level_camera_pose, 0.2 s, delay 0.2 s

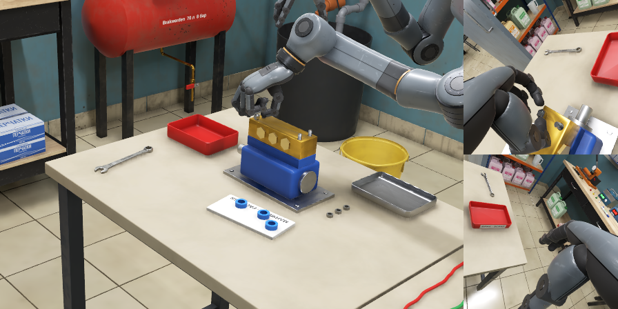R 207 525 1915, 0 100 0, -100 0 3, 96, tips 17 -13 122, 29 106 123, 6 107 125, -18 107 121. L 88 644 1554, 0 100 1, 98 -1 20, 8, tips 16 -29 107, 25 -63 109, 6 -43 73, -13 -40 65. Base. Camera 787, 2 43 90, 100 -5 0
R552631729500600500400500503096t500500500i500500500m500500500r500500500 L522661639500600501598499520008t500500500i500500500m500500500r500500500 B500500500

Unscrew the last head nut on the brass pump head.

L522661639502600500588499453009t501501501m500500502r500499502
